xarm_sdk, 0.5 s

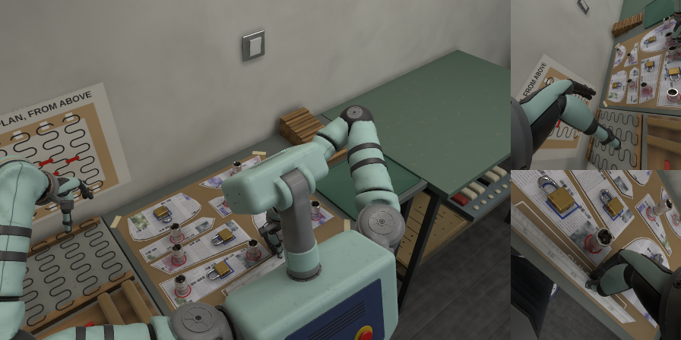R 330 -100 833, -53 -4 -85, 85 5 -53, 0, tips 14 34 104, 19 43 106, 6 43 105. L 466 330 1141, 0 0 -100, -77 64 0, 81, tips 13 10 103, 18 -89 104, 3 -90 105. Base. Camera -291 334 1800, 65 -39 -65, -53 -84 -3
right.set_servo_cartesian([330.1, -100.2, 833.4, -148.1, 0.3, 93.8])
right.set_gripper_position(0)
right.move_thumb(13.8, 34.1, 103.8)
right.move_index(18.5, 42.7, 105.7)
right.move_middle(5.5, 43.5, 104.6)
left.set_servo_cartesian([465.7, 329.7, 1141.3, -179.9, 0.1, -129.8])
left.set_gripper_position(850)
left.move_thumb(12.7, 10.3, 103.3)
left.move_index(17.8, -89.1, 104.2)
left.move_middle(3.4, -89.6, 105.2)
base.move(0.0, 0.0, 0.0)

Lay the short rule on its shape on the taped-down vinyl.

right.set_servo_cartesian([338.5, -100.1, 816.7, -145.7, -0.1, 94.2])
right.move_thumb(16.7, 60.1, 89.8)
right.move_index(15.0, 22.4, 95.6)
right.move_middle(4.5, 34.1, 99.5)
left.set_servo_cartesian([465.5, 329.7, 1141.3, -179.9, 0.2, -129.8])
base.move(0.0, 0.1, 0.0)
